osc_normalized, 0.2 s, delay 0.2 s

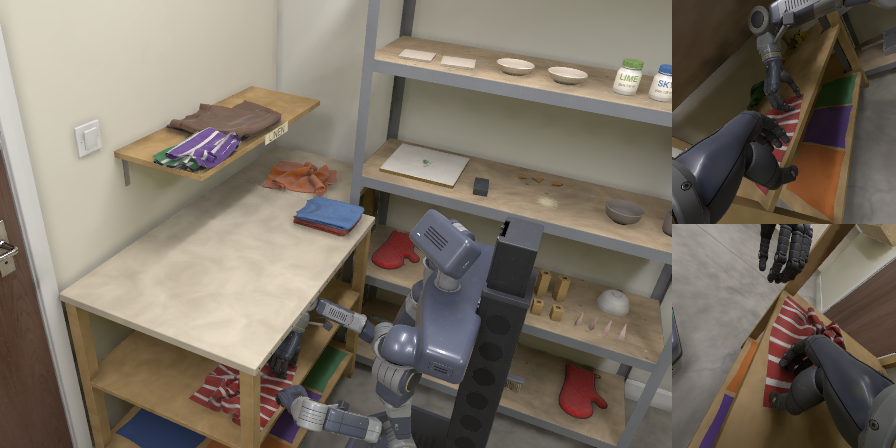R 469 34 486, 0 2 -100, 11 99 2, 40, tips 15 18 125, 21 73 125, 4 73 125, -13 73 122, -28 76 110. L 357 209 532, 23 -16 -96, -64 72 -27, 36, tips 15 -21 125, 21 -72 125, 4 -72 125, -13 -73 122, -28 -75 109. Base. Camera -129 1246 1837, 31 -80 -50, -91 -40 7

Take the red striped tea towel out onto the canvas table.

[0.000, 0.000, 0.000, 0.000, 0.000, 0.000, 0.52, -0.001, 0.041, 0.005, 0.000, -0.031, 0.000, 0.000, -0.019, 0.006, 0.000, -0.021, 0.000, 0.000, -0.009, 0.000, 0.000, 0.000, 0.000, 0.000, 0.000, 0.000, 0.25, 0.000, 0.000, 0.000, 0.000, 0.000, 0.000, 0.000, 0.000, 0.000, 0.000, 0.000, 0.000, 0.000, 0.000, 0.000, 0.000, 0.000, 0.000]
